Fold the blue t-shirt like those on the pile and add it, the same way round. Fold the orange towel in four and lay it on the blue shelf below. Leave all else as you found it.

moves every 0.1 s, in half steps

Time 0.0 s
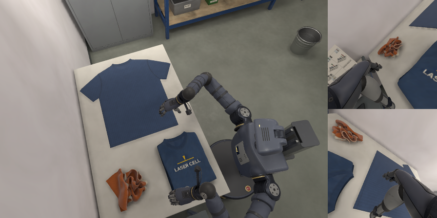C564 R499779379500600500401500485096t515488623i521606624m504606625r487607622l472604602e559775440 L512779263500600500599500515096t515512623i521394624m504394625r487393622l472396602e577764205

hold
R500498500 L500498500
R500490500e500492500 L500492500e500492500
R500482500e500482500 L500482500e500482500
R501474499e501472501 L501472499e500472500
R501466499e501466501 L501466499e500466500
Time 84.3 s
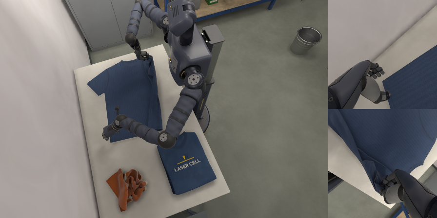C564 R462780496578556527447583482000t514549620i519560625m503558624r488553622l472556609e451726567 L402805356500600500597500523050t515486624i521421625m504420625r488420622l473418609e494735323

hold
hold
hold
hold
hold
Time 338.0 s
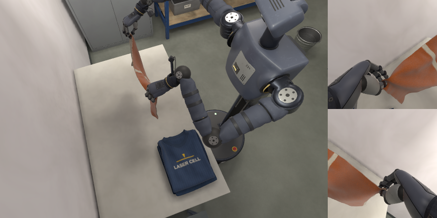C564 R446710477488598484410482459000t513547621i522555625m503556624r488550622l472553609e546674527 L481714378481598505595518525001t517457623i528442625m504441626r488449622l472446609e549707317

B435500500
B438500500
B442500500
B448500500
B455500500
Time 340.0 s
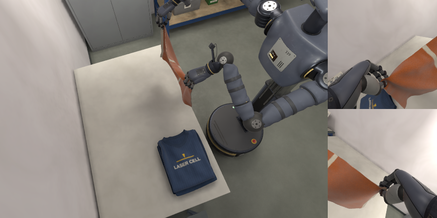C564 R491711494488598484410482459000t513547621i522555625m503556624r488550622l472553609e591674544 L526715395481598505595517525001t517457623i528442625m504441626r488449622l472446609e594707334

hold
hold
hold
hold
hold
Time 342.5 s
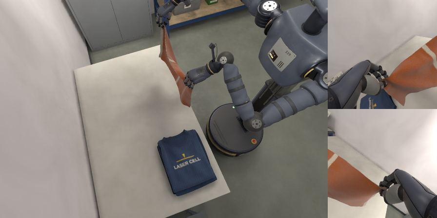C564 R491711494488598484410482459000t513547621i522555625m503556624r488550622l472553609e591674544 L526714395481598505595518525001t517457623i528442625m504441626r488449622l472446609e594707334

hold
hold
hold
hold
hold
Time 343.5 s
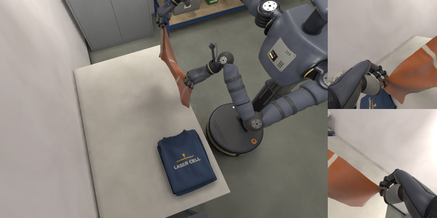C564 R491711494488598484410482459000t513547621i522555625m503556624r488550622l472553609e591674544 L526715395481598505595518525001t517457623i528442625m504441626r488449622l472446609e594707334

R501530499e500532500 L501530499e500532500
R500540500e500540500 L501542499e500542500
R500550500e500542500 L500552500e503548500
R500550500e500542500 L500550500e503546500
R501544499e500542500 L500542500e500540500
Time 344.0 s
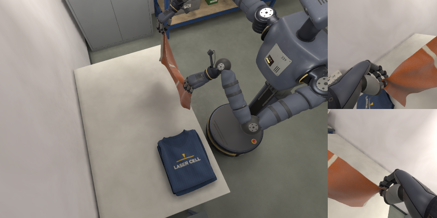C564 R491723494488598484410482459000t513547621i522555625m503556624r488550622l472553609e591684544 L526727395481598505595517525001t517457623i528442625m504441626r488449622l472446609e595719334

R501542499e500542500 L500540500e500540500
R501540499e500540500 L501540499e500542500
R500538500e500540500 L501540499e500540500
R500536500e500540500 L500538500e500538500
R500536500e500540500 L500536500e499538501
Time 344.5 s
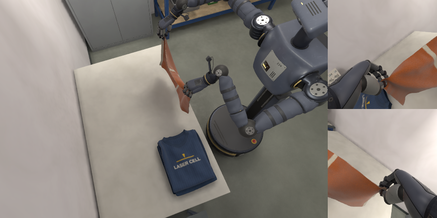C564 R491734494488598484410482459000t513547621i522555625m503556624r488550622l472553609e591696544 L526738395481598505595517525001t517457623i528442625m504441626r488449622l472446609e595730334

R501538499e500540500 L501538501e500540500
R501540499e500540500 L503538500e500540500
R501538501e500540500 L501538499e500540500
R501530501e500540500 L500532500e497536500
R500518500e500532500 L500520500e496524501
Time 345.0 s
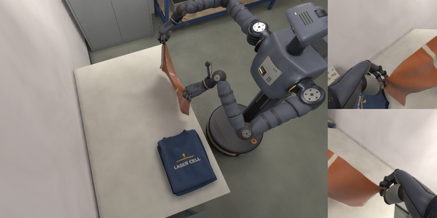C564 R491745494488598484410482459000t513547621i522555625m503556624r488550622l472553609e591707544 L526749395481598505595517525001t517457623i528442625m504441626r488449622l472446609e594741334

hold
R501500499
hold
hold
hold
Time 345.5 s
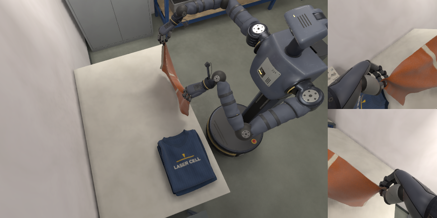C564 R491745494488598484410482459000t513547621i522555625m503556624r488550622l472553609e591709544 L526749395481598505595518525001t517457623i528442625m504441626r488449622l472446609e594742334

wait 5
R500500500
hold
hold
hold
hold
R493508498500502500500 L494506497
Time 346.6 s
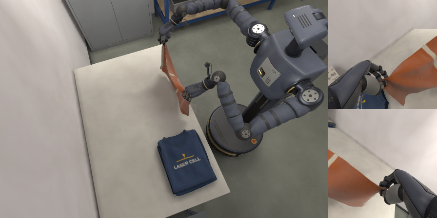C564 R491746494488598484410482459000t513547621i522555625m503556624r488550622l472553609e591709544 L526750395481598505595518525001t517457623i528442625m504441626r488449622l472446609e594742334

R486516497501504501500 L487514493
R482522495503506500500 L482520490
R479524492503508500500 L479522490
R475526491503508500500 L478524491
R473528492503508500500 L476528490
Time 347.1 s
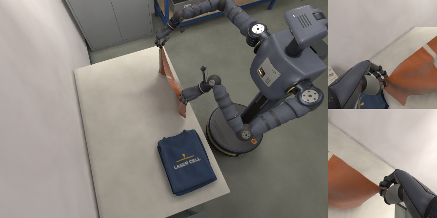C564 R485752492487598487408483465000t513547621i522555625m503556624r488550622l472553609e586710541 L520755392481598505595517525001t517457623i528442625m504441626r488449622l472446609e595743333

R472530491501508501500 L472530488
R468530489501506501500l500499500 L468530486
R465532486 L465530486
R464532485 L462530486
R462532486 L462530486
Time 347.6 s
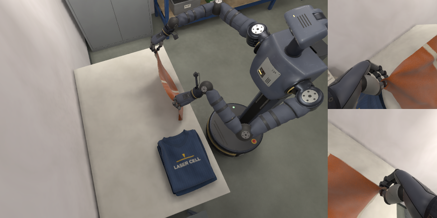C564 R475761489486598488407483468000t513547621i522555625m503556624r488550622l472552609e578714536 L511764388481598505595517525001t517457623i528442625m504441626r488449622l472446609e596745334

R462532486500498500500 L462532486
R462532486 L462534486
R462532486500498503500 L462536486501500501500
R464534488 L465536486
R466536488 L466534488500500503500
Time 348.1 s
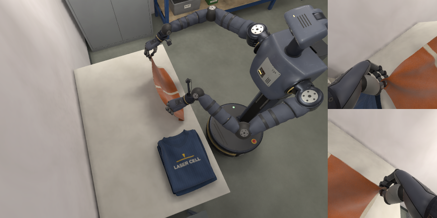C564 R465771485486598487408482466000t513547621i522555625m503556624r488550622l472552609e569719528 L500774385481598506595517525001t517457623i528442625m504441626r488449622l472446609e595747337

R466536488500502503500 L466534488e494496508
R468534486e474514470 L469534488500500503500e496498510
R471534489500500503500e474512470 L472532488500500503500
R472530491500500503500 L473532489500500503500
R475530491500502503500 L475532491498500504500
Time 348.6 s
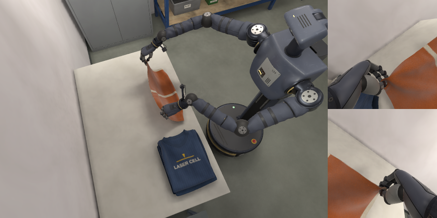C564 R456780482484598487408481467000t513547621i522555625m503556624r488550622l472552609e562723520 L492783382478598505595520525001t517457623i528442625m504441626r488449622l472446609e594747341

R476530492498500504500 L476530492
R479528492 L479526492500500503500
R482524492500500503500 L482522492500500503500e494492508
R485520493 L486522494500500503500e493488504
R487518495500500503500 L487516495e494490506
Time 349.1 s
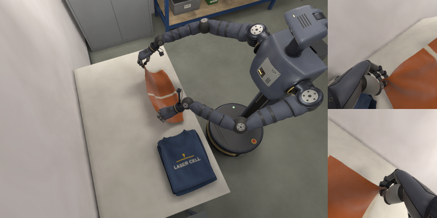C564 R451787480482597486408478467000t513547621i522555625m503556624r488550622l472552609e558729512 L487790380476597505595522524001t517457623i528442625m504441626r488449622l472446609e593746344

R493510498 L494510497500500503500e494496503
hold
hold
L500498500
hold
hold
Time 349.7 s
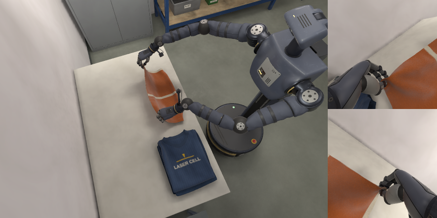C564 R450788480481597486408477467000t513547621i522555625m503556624r488550622l472552609e557730511 L486791380475597505594523524001t517457623i528442625m504440626r488449622l472446609e592745345

hold
hold
hold
B505500500
B517500500
B532500500
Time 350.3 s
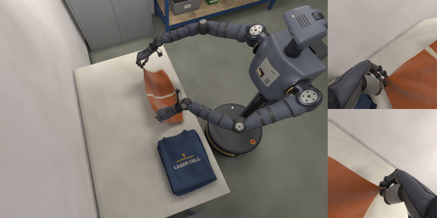C564 R447787479480597486408477467000t513547621i522555625m503556624r488550622l472552609e554730510 L482790379475597504594524524001t517457623i528442625m504440626r488449622l472446609e589745343

B543500500
L492508494500500497500 B548500500
B546500500
L503496500 B538500500
B524500500
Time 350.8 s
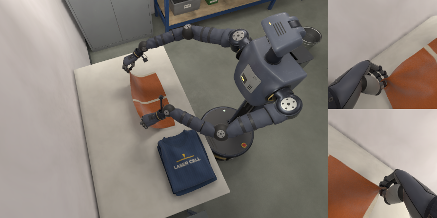C564 R423789470482597486408478467000t513547621i522555625m503556624r488550622l472552609e532730501 L459792369476597505594522524001t517457623i528442625m504440626r488449622l472446609e567745335

hold
hold
hold
L504496502
hold
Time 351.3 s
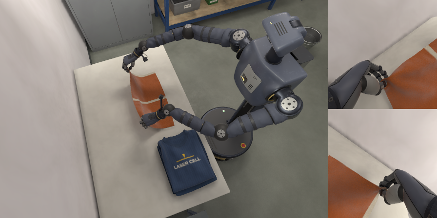C564 R424787470481597486408477467000t513547621i522555625m503556624r488550622l472552609e530730501 L460791370476597504594523524001t517457623i528442625m504440626r488449622l472446609e565745335

hold
hold
hold
hold
hold
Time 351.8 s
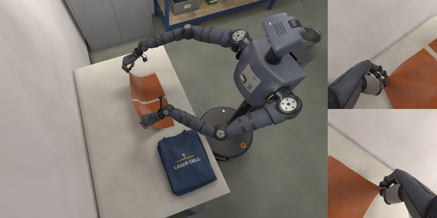C564 R423788470481597486408477467000t513547621i522555625m503556624r488550622l472552609e530730501 L459791370476597504594522524001t517457623i528442625m504440626r488449622l472446609e565745335

hold
hold
hold
hold
hold
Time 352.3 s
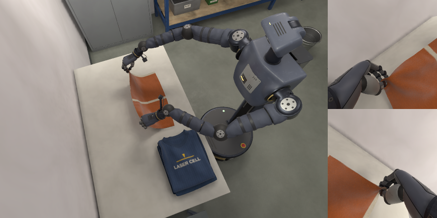C564 R423788470481597486408477467000t513547621i522555625m503556624r488550622l472552609e530730501 L459791370476597504594522524001t517457623i528442625m504440626r488449622l472446609e565745335

hold
R508502503499500501500 L507502502
R515504507498498504500 L515504505499498501500
R521506510497498506500 L522506506
R525506509497496506500 L524506508497498503500
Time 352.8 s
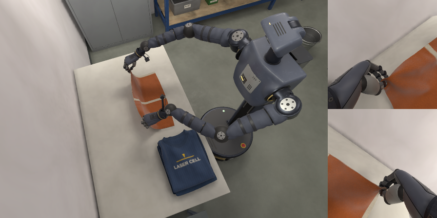C564 R427789472478596484409474466000t513547621i522555625m503556624r488550622l472552609e533730505 L462792371475597503594523525001t517457623i528442625m504440626r488449622l472446609e567747333

R529508511497496506500 L525508506
R529508513497498508500 L527508508498498504500
R532510514496498510500 L531510509498498504500
R536512515494498511500 L534510509497498506500
R539512515494498514500 L534508509498500507500
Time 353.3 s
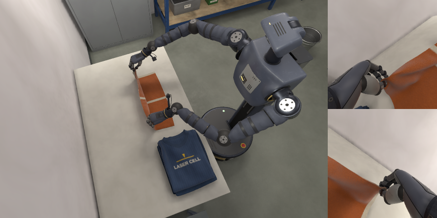C564 R435792475470593480413465465000t513547621i522555625m503556624r488550622l472552609e541731514 L470794373470596501592528526001t517457622i528442626m504440626r488449622l472446609e571752329

R542514515494500517500 L535510511497500508500
R542516515492500518500 L537512509497500508500e520518484
R539516515492500518500 L535512511498502510500
R538518514494500517500 L532514508498502510500
R538520514494500514500 L531516509498500507500
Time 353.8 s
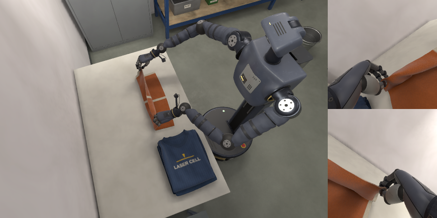C564 R445796479455586475420449468000t513547621i522555625m503556624r488550622l472552609e556740522 L479798376462593499590537525001t517457622i528442626m504440626r488449622l472446609e577758325

R536522518494500514500 L531520509498500507500m500514494
R538526519493500515500e568582485 L532520511498500507500
R538528519494500514500e564578478 L534522509498500507500
R535526516495500513500 L531524509497500506500i491521492l500501500
R531526515497500511500 L528526506498500504500i491521491
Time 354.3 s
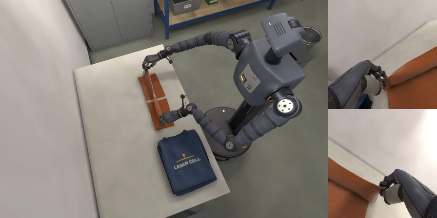C564 R455803484445578470427438471000t513547621i522555625m503556625r488550622l472552609e573761518 L488804378457590497587543524000t513457622i520440626m503442626r488449622l472447609e583765324

R528528512497500511500 L527526508498500504500t505469483i495523490
R527528511497500508500 L524526508498500504500i502524490r500501500e514512500
R524528510498500507500 L521526508m502512494
R520524509498500507500 L520524506500500503500
R520524506497500506500 L517524506500500503500t504468482
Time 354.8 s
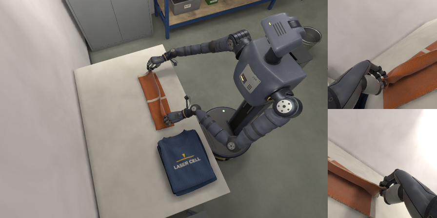C564 R461810486439573468432432473000t513547621i522555625m503556625r488550622l472552609e582772509 L494811380454589496586546524000t517457623i527441626m504442626r488450622l472447609e588769325

R517522506497500506500 L515520505500500503500l500501500
R513520505497500506500i497480491 L513518505
R507512502 L508512503499500501500
hold
Rt507527485r500499500
Ri497480490
hold
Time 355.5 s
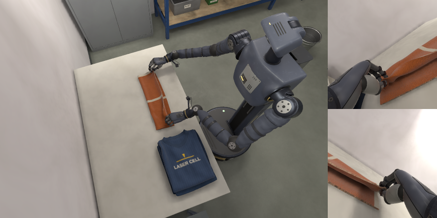C564 R464813487437571467434429474000t512547621i522555626m503557625r488550622l472552609e584777504 L496814381453588496585547524000t517457623i527441626m504442626r488450622l472448609e590771326

Ri497479490
hold
R500498500
Rm502489495
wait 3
R504504502 L503504500
